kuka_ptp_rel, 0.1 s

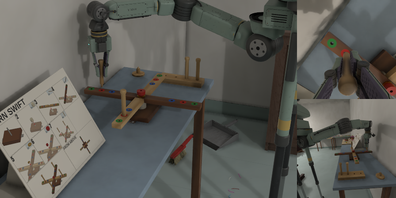R joints 15 106 -95 67 -73 92 99, 820 203 149, 0 0 -100, -74 -68 0, 14. Torso joints 618. Base. Camera -57 1765 898, 36 -82 -44, -92 -39 -1

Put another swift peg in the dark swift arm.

PTP_REL {A1 -0.63, A2 -0.10, A3 -0.42, A4 -0.13, A5 -0.41, A6 -0.14, A7 0.43}
GRIP(0.3)
